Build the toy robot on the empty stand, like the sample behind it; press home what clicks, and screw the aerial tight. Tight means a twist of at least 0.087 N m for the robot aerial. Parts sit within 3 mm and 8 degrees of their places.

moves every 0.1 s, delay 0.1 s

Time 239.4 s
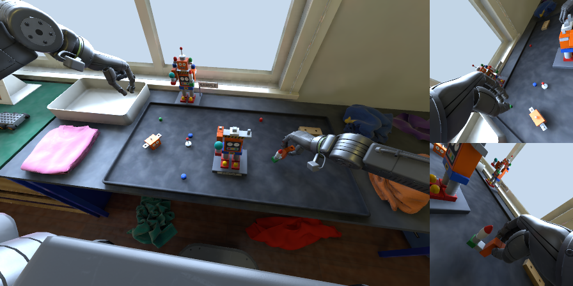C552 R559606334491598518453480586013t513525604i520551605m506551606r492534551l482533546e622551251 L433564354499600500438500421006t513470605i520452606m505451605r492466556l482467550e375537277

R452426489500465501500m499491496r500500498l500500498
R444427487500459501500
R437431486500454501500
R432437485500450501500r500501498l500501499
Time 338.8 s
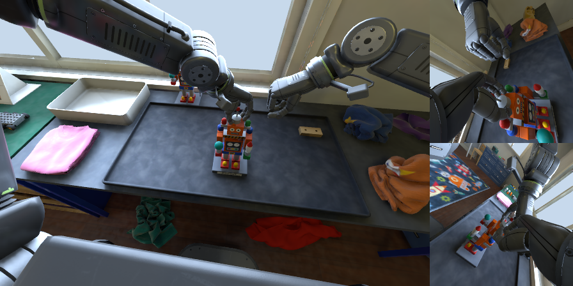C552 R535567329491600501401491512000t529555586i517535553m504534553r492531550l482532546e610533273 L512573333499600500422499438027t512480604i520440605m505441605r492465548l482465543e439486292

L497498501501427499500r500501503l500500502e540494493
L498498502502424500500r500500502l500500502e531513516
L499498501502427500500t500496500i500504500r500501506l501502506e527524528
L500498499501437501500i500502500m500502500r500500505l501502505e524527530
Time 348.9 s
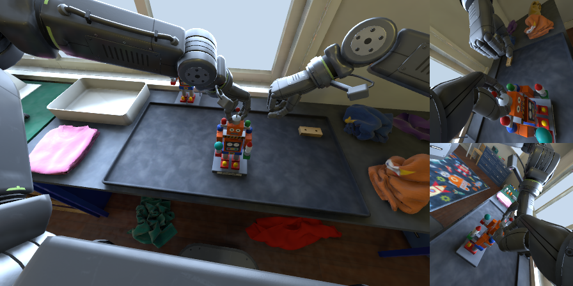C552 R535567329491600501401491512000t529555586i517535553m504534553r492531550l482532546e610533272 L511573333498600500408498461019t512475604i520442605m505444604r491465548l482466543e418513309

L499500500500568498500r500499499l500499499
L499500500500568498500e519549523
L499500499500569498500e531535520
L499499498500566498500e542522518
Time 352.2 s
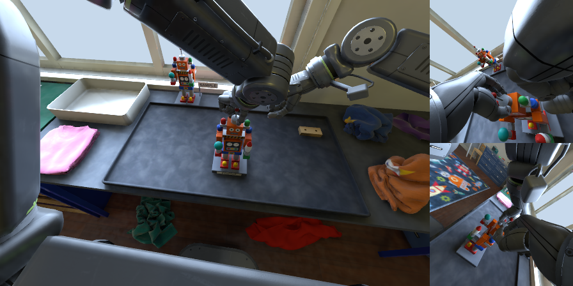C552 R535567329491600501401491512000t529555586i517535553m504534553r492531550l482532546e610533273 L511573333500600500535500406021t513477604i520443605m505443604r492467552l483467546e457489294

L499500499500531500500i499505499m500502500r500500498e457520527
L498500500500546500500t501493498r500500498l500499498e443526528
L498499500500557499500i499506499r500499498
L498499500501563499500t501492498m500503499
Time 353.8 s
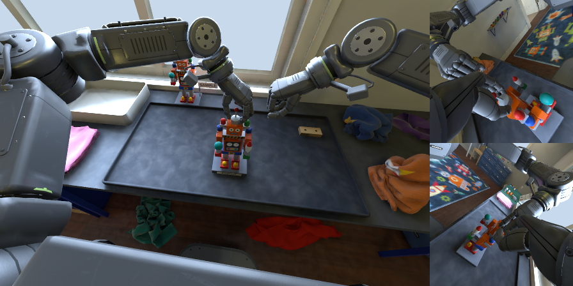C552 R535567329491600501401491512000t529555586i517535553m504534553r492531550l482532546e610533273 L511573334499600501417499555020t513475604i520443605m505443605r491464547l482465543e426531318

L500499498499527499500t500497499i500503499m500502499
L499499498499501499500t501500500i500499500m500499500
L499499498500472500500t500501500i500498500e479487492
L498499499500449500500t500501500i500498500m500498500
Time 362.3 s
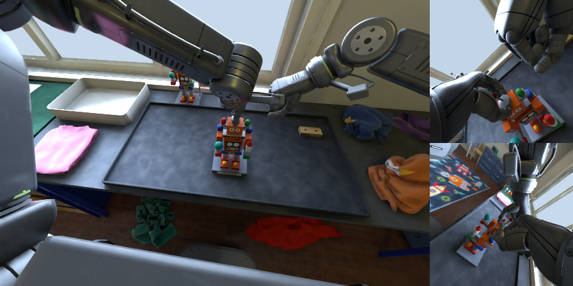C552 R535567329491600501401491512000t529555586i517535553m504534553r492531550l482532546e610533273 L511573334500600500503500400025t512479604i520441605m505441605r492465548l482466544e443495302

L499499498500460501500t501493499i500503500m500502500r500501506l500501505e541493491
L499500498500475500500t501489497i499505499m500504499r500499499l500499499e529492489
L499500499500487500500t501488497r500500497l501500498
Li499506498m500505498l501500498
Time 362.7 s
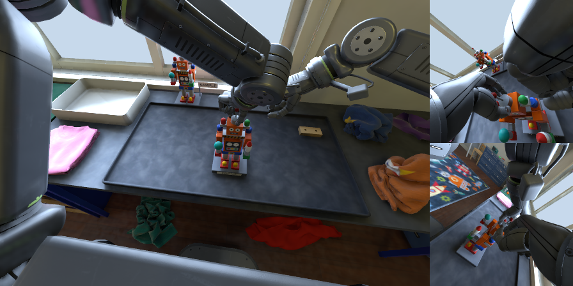C552 R535567329491600501401491512000t529555586i517535553m504534553r492531550l482532546e610533273 L511573333500600500537500407020t512475604i520443605m505443605r492466552l482467548e453493299

Lr500500498l501500498
Lr500500498
L499499499i499505499m500504499r500500498l500500498
Lt502489497r500500498l500500498
hold
L499499499500501500500t503486496i499507498m500506498l500499499
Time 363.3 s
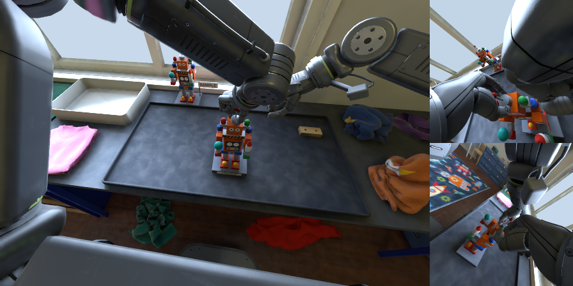C552 R535567329491600501401491512000t529555586i517535553m504534553r492531550l482532546e610533273 L511573333500600500538500408020t512476604i520443605m505443605r492466549l483467544e454492299

L499499499501505500500t503481493i499510497m499509497r499499499
L499499499501510499500t503480493i499511497l500499499e493498499
L499499499501517499500t503479493
L498499499500523500500t503480493r500499499l500499499
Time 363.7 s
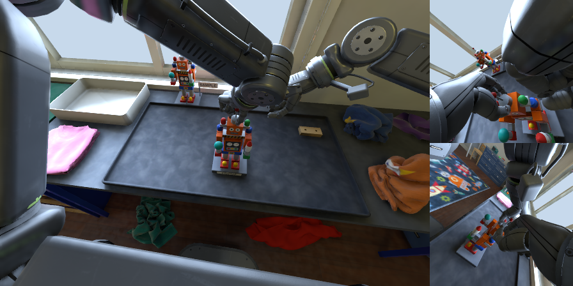C552 R535567329491600501401491512000t529555586i517535553m504534553r492531550l482532546e610533273 L511573333500600501530500405018t512475604i520444605m504444604r491466548l482466543e452492298

L498499499500527500500e471508511
L499499500500528500500
L499499500500529499500
L499499500501529500500
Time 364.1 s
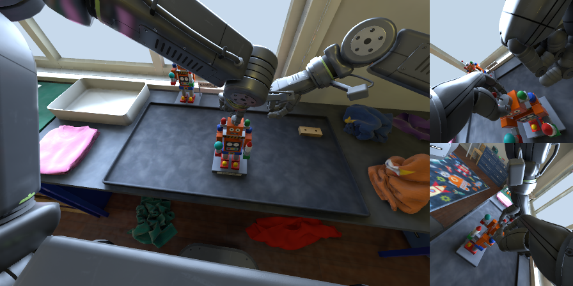C552 R535567329491600501401491512000t529555586i517535553m504534553r492531550l482532546e610533273 L511573333500600500502500400018t513475604i520443605m504444604r492465547l482465543e444494301

L499499499501529500500
L499499499501529500500
L499499499500529499500
L499499499500530499500
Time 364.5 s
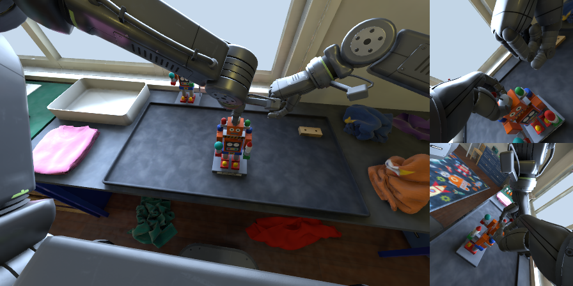C552 R535567329491600501401491512000t529555586i517535553m504534553r492531550l482532546e610533273 L511573333500600501471500404018t513475604i520443605m504444605r492465547l482465543e435497303

L499499499500530499500
L499499499500529500500
L499499499501529500500e478512503
L499499499501529500500
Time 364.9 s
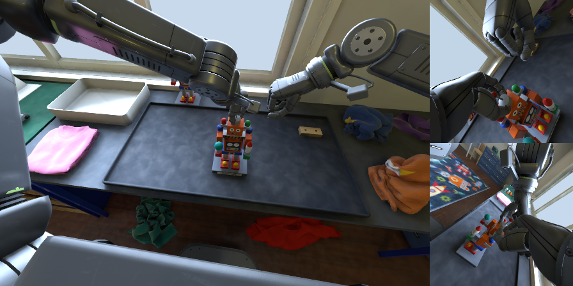C552 R535567329491600501401491512000t529555586i517535553m504534553r492531550l482532546e610533273 L511573333500600500443500418018t513475604i520443605m504444605r492465547l482465543e427501304

L499499499501529499500
L499499500500529499500
L499499500500529499500
L499499499500496500500
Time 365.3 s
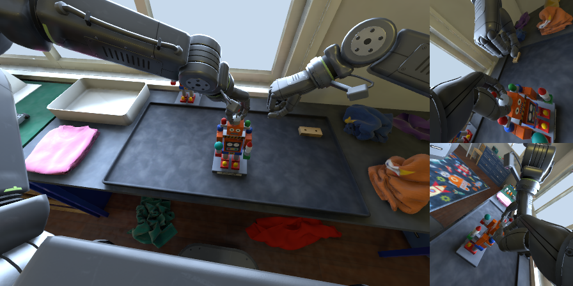C552 R535567329491600501401491512000t529555586i517535553m504534553r492531550l482532546e610533273 L511573333500600500420500439018t513475604i520443605m504444605r492465547l482465543e422506306

hold
L500499498t501480493i498512497r500499499
hold
hold
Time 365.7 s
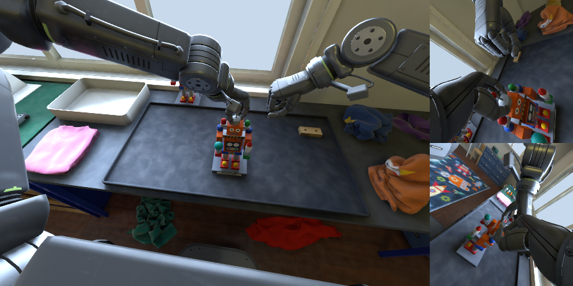C552 R535567329491600501401491512000t529555586i517535553m504534553r492531550l482532546e610533273 L511573333500600500427500431018t511475604i520444605m504444605r492464547l482465543e423504305

L499499500500503500500
L499499500500509500500
L499499500500516500500
L499499500500522500500
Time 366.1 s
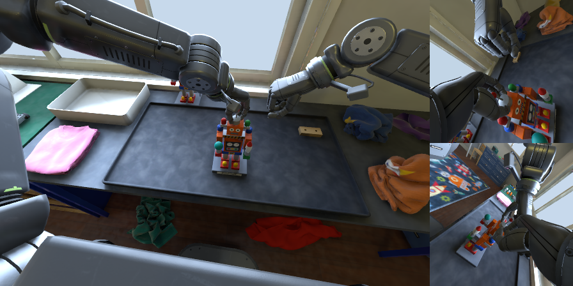C552 R535567329491600501401491512000t529555586i517535553m504534553r492531550l482532546e610533273 L511573333500600500423500436018t512475604i520444605m504444605r492464547l482465543e422505306

L499499500500527500500
L499499499501529499500
L499499499501529499500
L499499499501529499500
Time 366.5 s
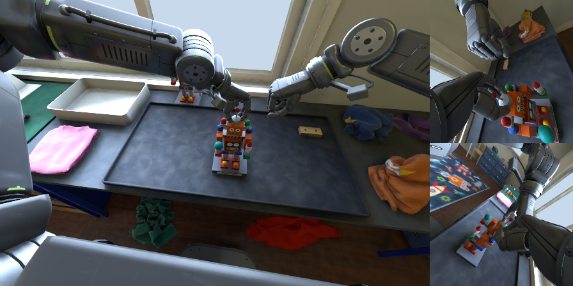C552 R535567329491600501401491512000t529555586i517535553m504534553r492531550l482532546e610533273 L511573333500600500408500461018t512475604i520443605m504444605r492464547l482465543e418512308

L499499500500529500500
L500499500500530500500
L500499500500530500500e503527512
L500499499500530500500
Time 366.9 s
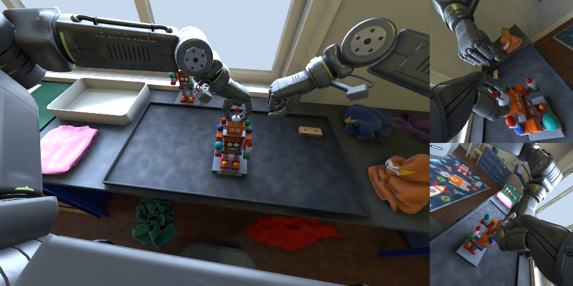C552 R535567329491600501401491512000t529555586i517535553m504534553r492531550l482532546e610533273 L511573334500600500400500491018t513474604i520443606m504444605r492464547l482465543e417521312

L499499499500530500500
L499499499500530500500
L499499499500530499500
L499500499501529499500e514516509
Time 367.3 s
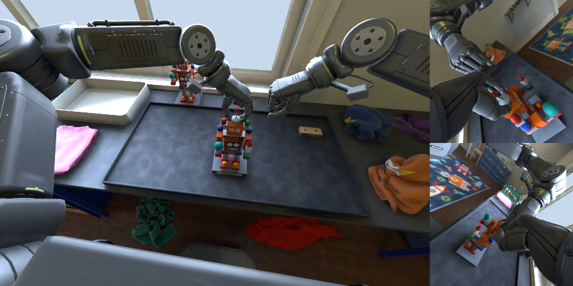C552 R535567329491600501401491512000t529555586i517535553m504534553r492531550l482532546e610533272 L511573334499600500403500523018t515474604i520442606m504445605r492464547l482465543e419528315

L499500498501529499500t498481493i498514496m501508497
L499500498501529500500
L499499498500524500500
L499499499500519500500t496481493
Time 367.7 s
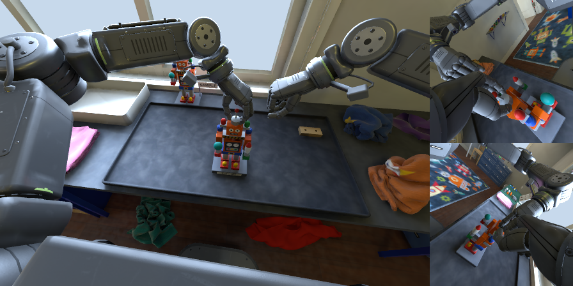C552 R535567329491600501401491512000t529555586i517535553m504534553r492531550l482532546e610533272 L511573334500600501414500550018t516474604i519442606m505445604r492464547l482465543e424532317

L500500499500514500500
L499500499500511500500
L499499499500496500500t494481493m501506498
hold
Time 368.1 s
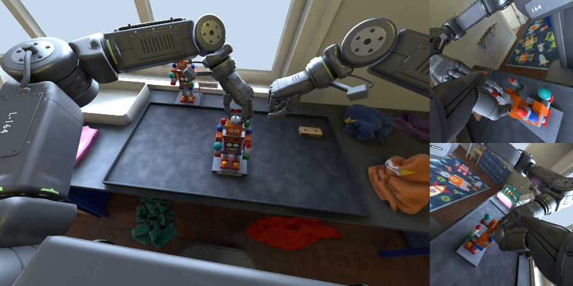C552 R535567329491600501401491512000t529555586i517535553m504534553r492531550l482532546e610533272 L511573334500600500420500560018t516475604i519442606m505446604r492464547l482465543e427533318

hold
hold
hold
Rt500499502i500498504m500500501
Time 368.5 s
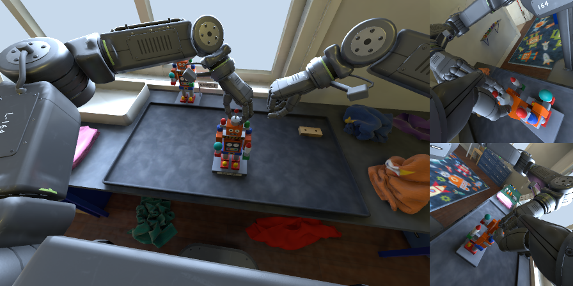C552 R535567329491600501401491512000t529555586i517535553m504534553r492531550l482532546e610533273 L511573334501600500416500554018t514475604i519442606m505445605r492464547l482465543e425533318

Rt499490509i499495519m500498510 Lt495481493i499513496
Rt497471519i500510543m500508534r500501501l500500501
Rt492450518i503541549m501535548r500501502
Rt488453511i505555534m501555540r500502505l500501503
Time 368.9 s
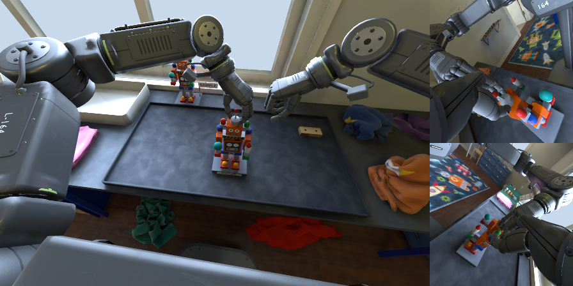C552 R535567329491600501401491512000t527529604i518542595m504540586r492532550l482532546e610533272 L511573334501600500416500554018t513474604i520442606m505445605r492464547l482465543e425533318

Rt489465501i502545510m501548519
Rt490479496i501523497m501527503
Rt494488497m500510499r500501502l501500502
Rm500506499
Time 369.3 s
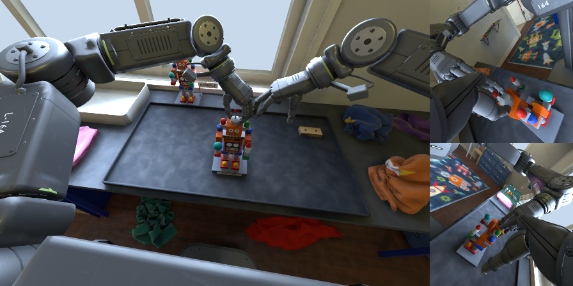C552 R535567329491600501401491512081t514492604i520586605m505585606r492533555l482533549e610533272 L511573334501600500416500554018t513474604i520442606m505445605r492464547l482465543e425533318

Rm500506499
Ri500504499m501507499
R503499498t499506501i500497500m501496500 Lt495483494m500505498
R510499497t499511501i500491500m501490499
R518499496t500516501i500490500
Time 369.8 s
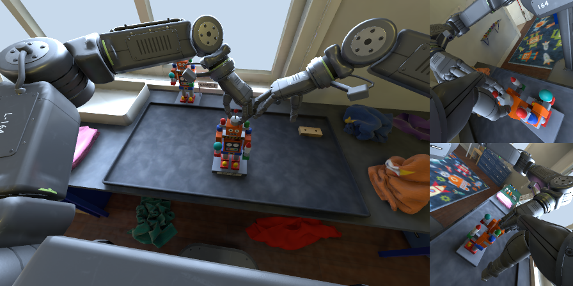C552 R535567329491600501401491513080t513492604i520584606m505586606r492534556l482532550e611533272 L511573334501600500416501554018t513475604i520443606m505445605r492464547l482465543e425533318

R525500496t500512500m500489500
R523499497498502500500t500505500i500495499m500495500 L499499498500497500500
R514498498495506500500t500503500m500495500 L499499498500491500500
R504500500489514501500t500504500i500499500m500499500 L499499498500486500500
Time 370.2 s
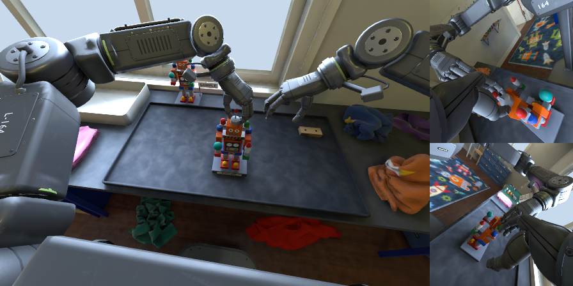C552 R542567328491600500401491513056t513505604i520574605m505574605r492534556l482532550e613534268 L511573334501600500415500553018t512475604i520443606m505446605r492464547l482465543e424533318

R496506503481525504500t500512499i500498500m500496499r500500499l500501499e498498502 L499499498500483500500e491491496
R492515505473534507500t500503500i500498500m500498500r500500499l500501500e499501502 L499499498500486500500
R491523505469541512500t500497500i500499500m500499500r500499500e502504498 L499499499500491500500t499483494i499511497
R491529505468544516500r500500501l500500501
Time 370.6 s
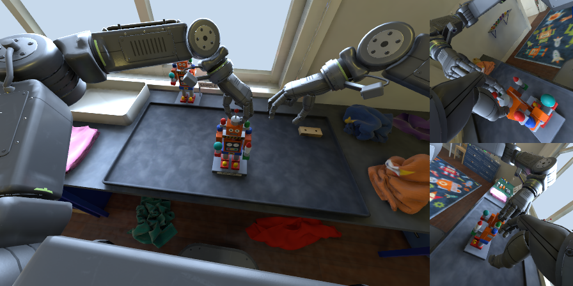C552 R541569328484597483409492540046t513512604i520571605m505571605r492534555l482533550e613534268 L511573333500600500408500538017t508475604i520444605m505445605r492464547l482465543e422531316

R491533504469546520500t500496500 Lt502483494
R491536503472546525500 Lt501491498i499505499m500503499
R492538501475546528500 Lt499500500i499500500m499500500
R492541500479546531500 Lt500501500i500499500m500499500
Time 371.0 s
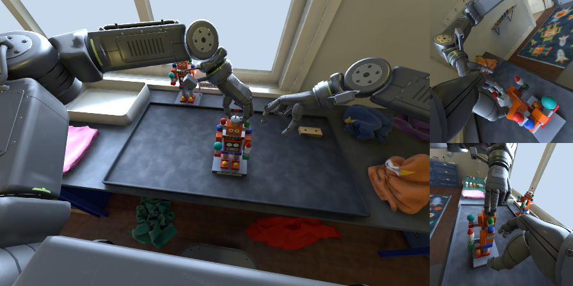C552 R537579329452582469440495580052t513507604i520572605m505571605r492534556l482533550e617540264 L511573333500600500407500536018t509475604i520444605m506445605r492464547l482465543e421530316

R492545499483546534500 Lt500501500i500498500m500498500
R492547498488544534500 Lt500501500i500498500m501498500
R492547497493540532500 Lt500502500i500497500m500497500
R493543497496533526500 Lt502507500i500494500m500493500r500501503l500501503
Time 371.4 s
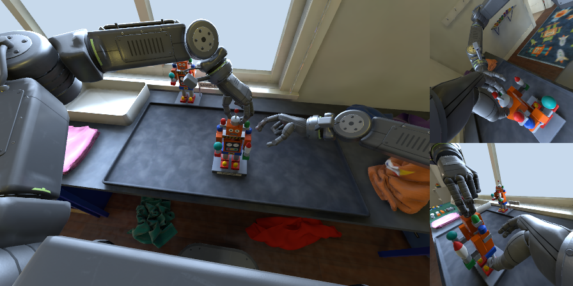C552 R534592330417554488484498599052t513507604i520572605m505571605r492534556l482533550e620551257 L511573333500600500407500536023t508477604i520441606m506443605r492464547l482465543e421530316

R495537497498524518500 Lt503507500i500495500
R497527498499516511500 Lt503505500i500498500m500497500r500502506l500501505
R498518498500509506500 Lt502502500i500501500r500500504l500501503
Lt502501500r500500502l500500502
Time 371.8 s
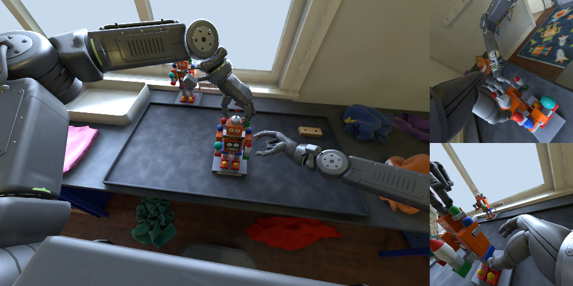C552 R532602331407536510510500599052t513507604i520572605m505571605r492534556l482533550e619563254 L511573334500600500407500536034t511484604i520436606m505437605r492466551l482466547e421530316

R499504499 Lr500500502l500500501
Ll500500501
hold
Lr500500502l500500501
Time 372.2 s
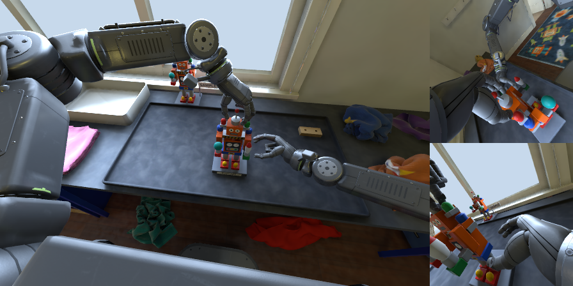C552 R532604331407534512513500599052t513507604i520572605m505571605r492534556l482533550e619564253 L511573334500600500407500536034t512484604i520437606m505437605r492466555l481467549e421530316

Ll501501502
hold
hold
hold
R498499499
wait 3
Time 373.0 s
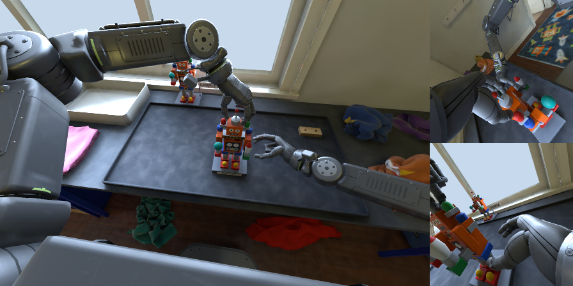C552 R532604331407534512513500599052t513507604i520572605m505571605r492534556l482533550e619564253 L511573334500600500407500536034t512484604i520437606m505437605r492466556l482468550e421530316

hold
L499494499500499500500
L499489499500497500500t500503500i500497500m500497501
L499486499500489500500t500509500i500491500m500491501
L500487498500478500500
L500489498500464500500m500494500e486474487
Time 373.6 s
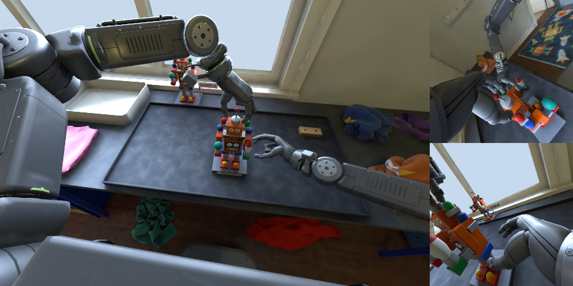C552 R532604331407534512513500599052t513507604i520572605m505571605r492534556l482533550e619564253 L511570333500600500404500528047t512490604i520430606m505430606r492466556l482468550e420528315

L500491498500454500500e487462482
L500493498500447499500e493451477
L500495498500444499500
L500497497500442499500
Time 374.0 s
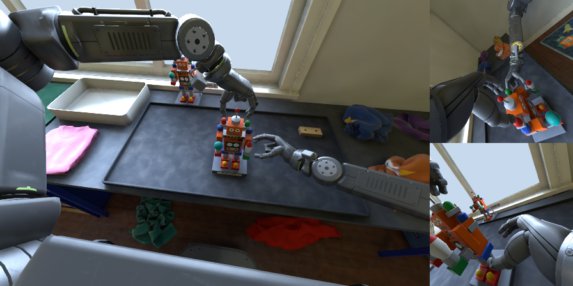C552 R532604331407534512513500599052t513507604i520572605m505571605r492534556l482533550e619564254 L511568334499600500401499484052t512493604i520429606m505428606r492466556l482468550e417514309

L500498497500442499500
L500500498500441499500
L500501499500441499500
L500502500501444499500e546467486
